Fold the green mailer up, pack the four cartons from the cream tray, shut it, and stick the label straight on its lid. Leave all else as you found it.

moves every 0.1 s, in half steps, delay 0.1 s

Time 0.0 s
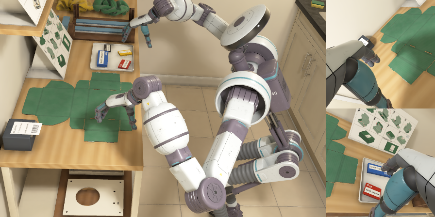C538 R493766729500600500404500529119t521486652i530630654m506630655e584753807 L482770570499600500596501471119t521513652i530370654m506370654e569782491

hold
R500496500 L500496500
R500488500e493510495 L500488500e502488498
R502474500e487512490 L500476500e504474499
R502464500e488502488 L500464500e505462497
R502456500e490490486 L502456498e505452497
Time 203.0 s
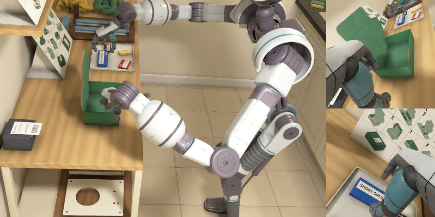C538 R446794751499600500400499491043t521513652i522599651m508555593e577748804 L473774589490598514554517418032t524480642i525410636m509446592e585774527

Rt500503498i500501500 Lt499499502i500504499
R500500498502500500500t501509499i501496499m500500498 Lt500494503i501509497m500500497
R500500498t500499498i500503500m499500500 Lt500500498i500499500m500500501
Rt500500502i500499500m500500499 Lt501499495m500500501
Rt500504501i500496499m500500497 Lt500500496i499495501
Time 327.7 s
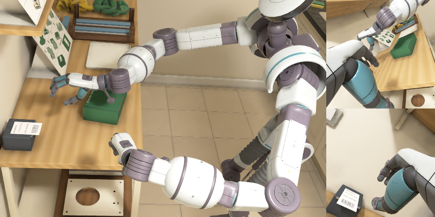C538 R420762584433574498426433497044t521526653i530590654m506590654e528743689 L489762513480591537543542420068t521502653i522382654m509446593e617744461

R428574496501496508500e505524458
R454550499499496506500e504516472
R482520501
hold
hold
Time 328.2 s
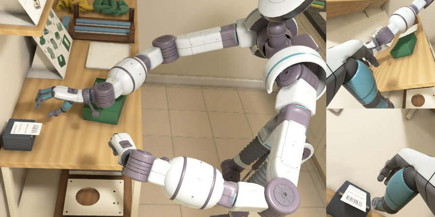C538 R407774583430571496429429496044t521526653i530590654m506590654e529746683 L488762513480591537543542420068t521502653i522382654m509446593e617744462

hold
hold
hold
R496500501
hold
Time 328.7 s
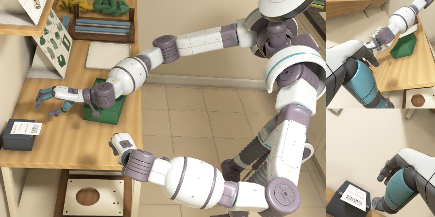C538 R408774583429571496429429496044t521526653i530590654m506590654e529746683 L489762513480591537543542420068t521502653i522382654m509446593e617744461

hold
hold
R512536476
R520570455500498500500
R501590445e513534433
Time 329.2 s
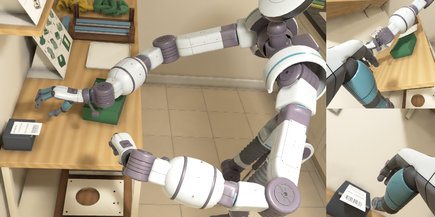C538 R409778580430571495429429496044t521526653i530591654m506590654e530750679 L489761513480591537543542420068t521502653i522382654m509446593e617744462

R471574457e506516424
R464544474
R473524490
R480502501
R484502501
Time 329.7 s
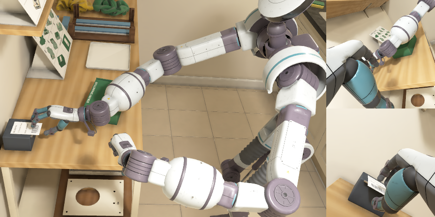C538 R403791573429571495430429495044t521526653i530591654m506590654e531751666 L488762513480591537543542420068t521502653i522382654m509446593e617744461

R490504500
hold
hold
hold
hold
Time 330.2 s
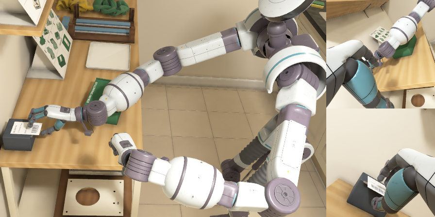C538 R401791573429571495429429495044t521526653i530591654m506590654e531751665 L489762513480591537543542420068t521502653i522382654m509446593e617744461

hold
hold
R500500500
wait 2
Rt500503500i500497500m500497500
Rt500504500i500496500m500496500
Rt500504500i500496500m500496500
Rt500504500i500496500m500496500
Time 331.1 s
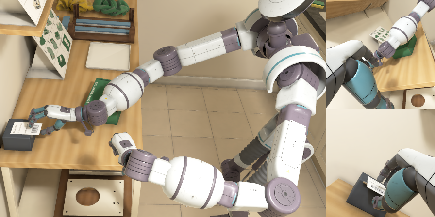C538 R401791573429571495430429495037t522530653i530587654m506587654e531751665 L489762513480591537543542420068t521502653i522382654m509446593e617744461

Ri500496500m500496500
Rt500503500i500496500m500496500
Rt500503500i500496500m500496500
Rt500503500i500496500m500496500
Rt500504500i500496500m500496500
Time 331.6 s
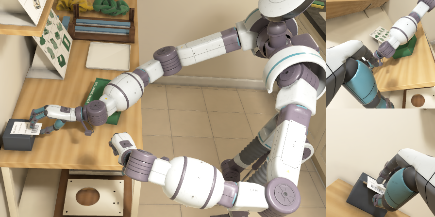C538 R401791573429571495430429495027t522534653i530581654m506581654e531751665 L489762513480591537543542420068t521502653i522382654m509446593e617744461

Ri500496500m500496500
Rt499504500i500496500m500496500
Rt499504500i500496500m500496500
Rt500504500i500496500m500496500
Rt500504500i500495500m500496500
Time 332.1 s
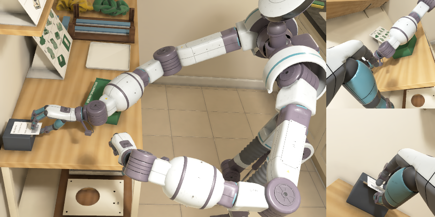C538 R401791573429571495430429495015t521540653i530575655m506574654e531751665 L489762513480591537543542420068t521502653i522382654m509446593e617744461

Rt500504500i500495500m500496500
Rt500504500i500495500m500496500
Rt500504500i500495500m500495500
Rt500504500i500495500m500495500
Rt500500499i500499500m501500500
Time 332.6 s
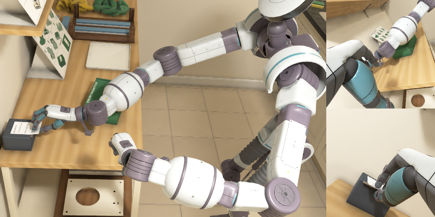C538 R401791573429571495430429495004t521544654i530568655m506569655e531751665 L489762513480591537543542420068t521502653i522382654m509446593e617744461

Rt500505498i500497498m500499499
R500502500t501510497i500493497m500497498
Rt501514496i499490496m500496498
Rt501512497m500495498
Ri499490496
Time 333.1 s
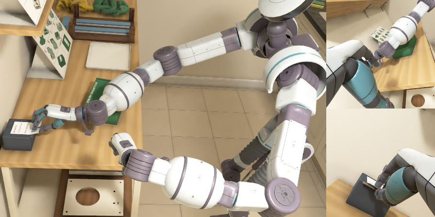C538 R401791573429570495430429495000t521549652i530568655m506569654e531751665 L489762513480591537543542420068t521502653i522382654m509446593e617744461

Rt501508497m501494497
Rm501494497
hold
hold
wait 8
R502492500
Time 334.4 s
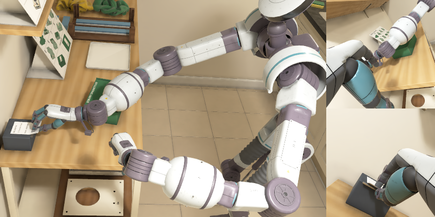C538 R401791573429570495430429495000t522549652i529568654m506569654e531751665 L489762513480591537543542420068t521502653i522382654m509446593e617744461

R504478501
R508468501
R512464500
R512466502e493484519
R510470502
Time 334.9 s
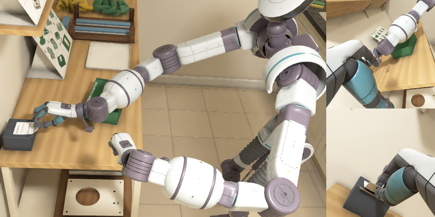C538 R403784573429570495430429495000t522549651i529565653m506567653e530749668 L489762513480591537543542420068t521502653i522382654m509446593e617744461

R510472502
R514470500
R520450501
R528434504e491478533
R537426508e491474543
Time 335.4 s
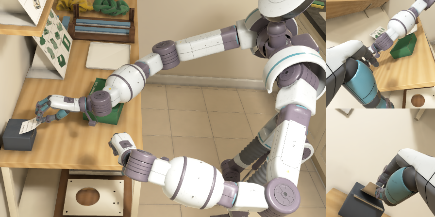C538 R407775573429571495430429495000t522549651i529565653m506567653e529746674 L489762513480591537543542420068t521502653i522382654m509446593e617744461

R544434513e494478548
R552442519e498486552
R555444521e499488555
R561448524e501490555
R561450526e502488551
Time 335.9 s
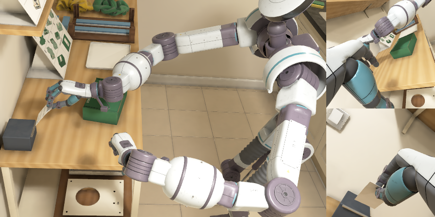C538 R419759577429570495430429495000t522549651i529565653m506567653e528742688 L489762513480591537543542420068t521502653i522382654m509446593e617745461

R560450528e504488549
R561452526e504488547
R563452524e503488543
R557456523e504486539
R536470516
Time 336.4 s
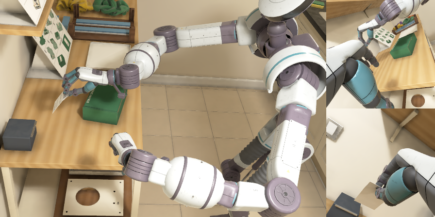C538 R435746584429570495430429495000t522549651i529565653m506567653e529739699 L489762513480591537543542420068t521502653i522382654m509446593e617745462

R513488506
hold
hold
hold
hold
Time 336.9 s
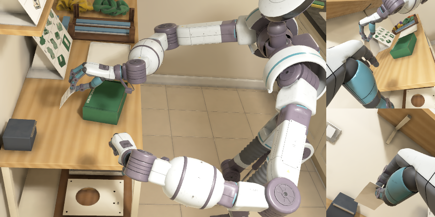C538 R438744585429571495429429495000t522549651i529565653m506567653e529738700 L489762513480591537543542420068t521502653i522382654m509446593e617744462

R523502522500504500500 L483504540494508499500t500498500i500503500
R546506544500508500500 L465510579490514498500t500495500i500507500
R557512558500508500500e518514550 L454514606486518496500t500492500i500509500
R555514560500508500500e518510550 L452514606486518496500t500490500i500510500
R556510558500510500500e519510548 L455512602486518498500t500490499i500510495
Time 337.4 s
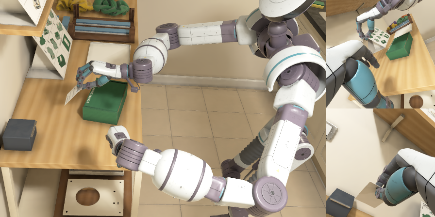C538 R447745594429571498429429498000t522549651i529565653m506567653e532741709 L482764528485593533536536414058t521496653i522390654m509446593e601749469

R558510554500510500500e519514544 L457514600486518498500t500490494i501511490
R556510554500510498500e521512544 L460512599486518498500t501489486i502510485
R554514557500508498500e523512546 L457512600486518498500t502490483i502509486
R549514563500508500500e525510549 L455512602486516498500t502494486i502509491
R544520566502508500500e528512551 L455516604486516498500t501494492i502509496
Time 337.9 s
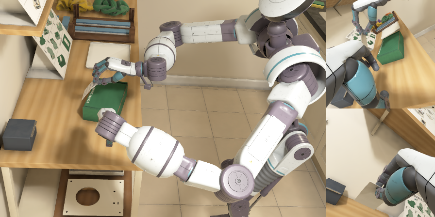C538 R461747608429571503430429504000t522549651i529565653m506567653e538744721 L471767553491597523522525406031t523478638i524408637m509446593e578750484

R538520567502508500500e530510551 L457512602488518498500t500492497i501509499
R531524570500508498500e533506556 L457512600488518498500t500490499i501505500
R521530570e537506561 L457516600486518498500t500492500i500505500
R509532572500504498500e540502563 L457514600486518498500t500494500i500504500
R496536572t500507498e541500561 L457512602486518498500t501500500i500501500
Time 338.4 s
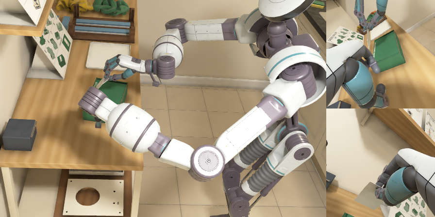C538 R468754626430571507430429507000t522549651i529565653m506567653e547746736 L461771578497599513508513401014t524467633i526419635m509446593e557747505

R488536571e543498562 L457512602486516498500t501502499i501503499m500500499
R487540571500500500500e543498560 L457514600486516500500t500502500i500501500m499500500
R487534567e542496553 L461514593488516500500t500498500
R491522543e527496535 L476506561492512501500t500496501m500500501
L490500525t500496500
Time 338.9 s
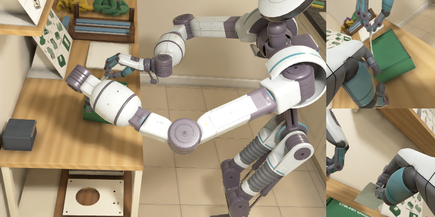C538 R466763644430571508430429508000t522549652i529565653m506567653e557745749 L450775602501600503493503400012t524466633i526421635m508446592e542740529

R500500498 Lt500498499i501503499m500500499
Lt499500500i500501500m499500500
Lt500501500m499500500
Lt500499501i500499501m500500501
Li500499500
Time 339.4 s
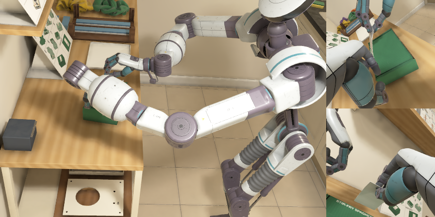C538 R465763644430571508430429508000t522549652i529565653m506567653e557745749 L450774603500600502492502400010t524464633i526422635m508446593e542740529

R500500502 L499502504
R500500502 L499502504
L499502504
hold
hold
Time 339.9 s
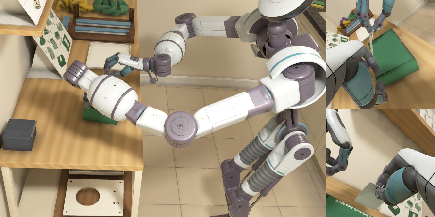C538 R465763644430571508430429508000t522549652i529565653m506567653e557745750 L450775604500600502492502400008t524462634i526422635m508446593e541740530

hold
R498516500 L499504506
R496534501 L498508512
R496544501 L497510516
R497542504e506512499 L497510516
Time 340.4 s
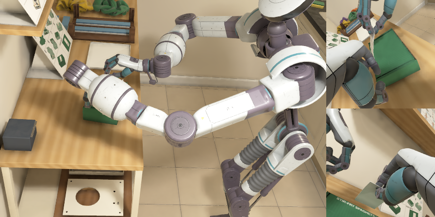C538 R465767645430571508430429508000t522549652i529565653m506567653e558747749 L449776606500600502492502400008t524462634i526422635m508446593e541741531

R508536499 L497510516
R518532499 L498512514
R525532496m500496498 L498510514
R527534498i500494498 L498510514
R525532498 L497510516
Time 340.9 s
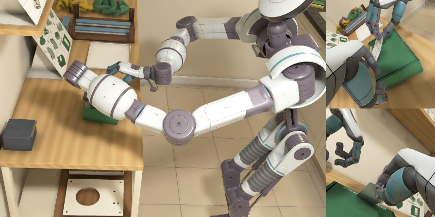C538 R468776644430571508430429508000t521549652i529565653m506566653e560751749 L449778609500600502492502400008t524462634i526422635m508446593e540741534

R523534498e508514499 L497510516
R519536497e507512497 L497510516
R514536498e507512497 L496510514
R508524499
L499502504
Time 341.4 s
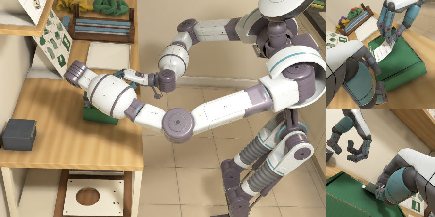C538 R473785644430571508430429508000t521549652i530565654m506566653e562755749 L448781613500600502492502400008t524462634i526422635m508446593e540742537

hold
hold
hold
hold
L500500498
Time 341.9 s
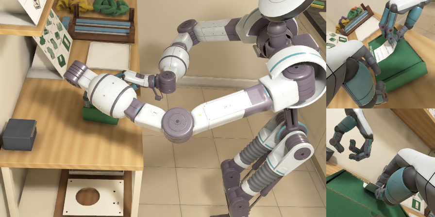C538 R473785644430571508430429508000t521549652i530565654m506566653e562755749 L448781613500600502492502400008t524462634i526422635m508446593e540742537

R501500496 L501500496
L501500496
hold
hold
hold
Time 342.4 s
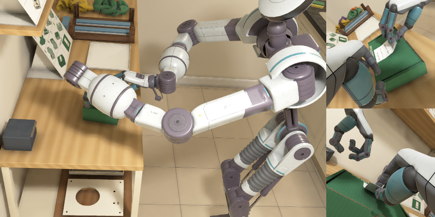C538 R473785643430571508430429508000t521549652i530565654m506566653e562755749 L448781613500600502492502400008t524462634i526422635m508446593e540742537

L502504539
L504510578
R500500500 L505514604e484500560
L504512602e484496560
L504512600e486496563
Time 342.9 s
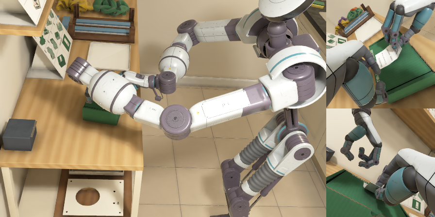C538 R473785643430571508430429508000t521549652i530565654m506566653e562755748 L449783628500600502492502400008t524462634i526421635m508446593e537742547

L505516596
L503536580
L503552559
R500500500 L501558529
L503546509
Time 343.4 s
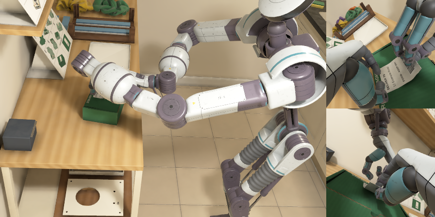C538 R473785643430571508430429508000t521549652i530565654m506566653e562755748 L450791647501600501492501400008t524462634i526421635m508446593e536745561

L514524498
L527520496
L523518496
Lt502499500i500500501m500500498
L505516497t502498500i500502500m500501496
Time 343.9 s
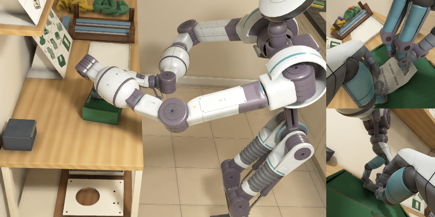C538 R474785643430571508430429508000t521549652i530565654m506566653e562755749 L453794648500600502492502400006t523461632i527423634m508446593e538748558

Lt502497500i500503500
Lm500500496
R498498500t501504499i500497499m500499500 Lt501500501i500501501m501500496
R498496500t501500500i500499500m500499500 Li500499502m501500496
R498496500t500499500i500501500m500501500 Lt501502502m500500496
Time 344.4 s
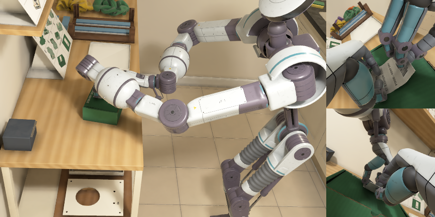C538 R474785643430571508430429508000t521548652i530565654m506566653e562755749 L453794648500600502492502400002t524458631i527425633m509446587e538748558

R498494500 Li500498502m500499498
R498494500t500499500i500502500m500502500 Lt500503502i499498502m500499501
R498494500t500499500m500502500 Li499497502m500500503
R500496500t500495500i500505500m500506500 Lt500502502i499498502m500500503
Rt500488500i500511500m500510501 Lm500500503
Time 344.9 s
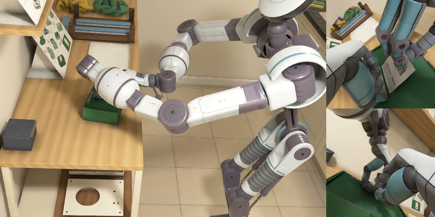C538 R473784643430571508430429508002t521546652i530567654m506568653e562754749 L453794648500600502492502400003t524458631i527425633m509446586e538748558

Rt500485500i500512500m500511501 Lm500500503
Rt500487500i500509501m500508501
Rt500491500i500505501
R506498499t499494500m500502501 Lm500500501
R509498497t499497500
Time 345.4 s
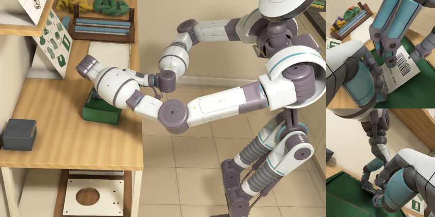C538 R473783644430571508430429508031t522530653i530581655m506580654e562754749 L453794648500600502492502400002t524458631i527425633m509446590e538748557

R511498498m500501500 Lm500500501
R512498498t499500500
R512500498t499502500
R508502499t500505500
R510502500t500506500 Lm500500501
